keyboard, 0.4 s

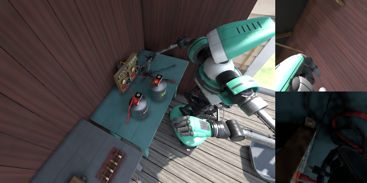R -99 1059 1025, -73 -4 -68, 3 100 -9, 3, tips 18 35 106, 18 61 107, 6 45 62, -10 44 56, -22 42 51. L 89 559 205, -82 57 7, 56 82 -6, 14, tips 17 -27 106, 17 -68 107, 7 -44 74, -10 -40 66, -22 -39 59. Base. Camera 1898, -9 81 58, 99 11 0

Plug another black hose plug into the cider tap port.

R> a1 w1 x2 L> x1
